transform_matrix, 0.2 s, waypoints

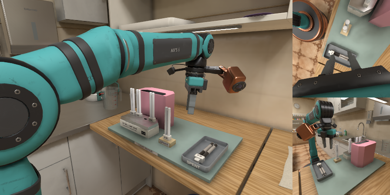R 629 -238 183, -8 7 -99, 98 19 -7, 40. Camera 20 -277 401, 91 31 -28, 32 -95 -2
matrix: -0.189 0.979 -0.082 0.629 0.979 0.195 0.065 -0.238 0.080 -0.068 -0.994 0.183; gripper: 0.040

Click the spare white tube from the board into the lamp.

matrix: 0.160 0.987 -0.026 0.633 0.987 -0.160 0.022 -0.194 0.018 -0.029 -0.999 0.204
